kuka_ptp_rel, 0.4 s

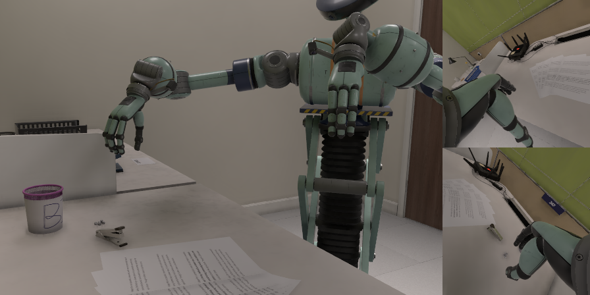R joints 36 78 -27 98 64 -66 29, 545 -526 185, 2 1 -100, 98 -22 2, 50, tips 15 16 124, 21 80 125, 4 81 125, -12 79 122. L joints 81 10 -60 82 42 -98 56, 644 -1 277, 0 0 -100, -100 0 0, 96, tips 15 12 123, 21 -106 124, 4 -106 125, -13 -107 122. Torso joints 344. Camera 1585 36 403, -94 -28 -18, -29 96 1

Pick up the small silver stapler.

R: PTP_REL {A1 9.44, A2 -17.28, A3 -4.91, A4 -17.08, A5 -14.73, A6 -1.26, A7 -1.11}
R: GRIP(41.7)
R: SET_thumb({thumb_x -1.2, thumb_y -8.7, thumb_z 2.7})
R: SET_index({index_x 0.0, index_y 2.1, index_z 0.9})
R: SET_middle({middle_x 0.0, middle_y -1.0, middle_z 0.8})
L: PTP_REL {A1 0.03, A2 -0.07, A3 -0.03, A4 -0.04, A5 -0.02, A6 -0.02, A7 0.02}
